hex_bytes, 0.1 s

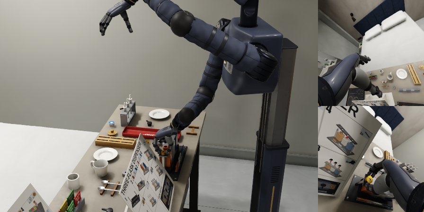R -1 1041 1622, 0 100 0, -93 0 37, 23, tips 14 27 124, 24 65 125, 7 65 124, -10 40 63, -21 40 57. L -190 507 1741, 0 100 0, 99 0 13, 96, tips 15 12 123, 21 -106 124, 4 -106 125, -13 -107 122, -28 -104 102. Base. Camera 1183, -1 45 89, 100 2 0

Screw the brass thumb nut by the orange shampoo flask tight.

7FE80A8037FA7FC647BCE800800800800800800800800800800800800800800800800800800800800800000800800800800800800800800800800800800800800800800800800
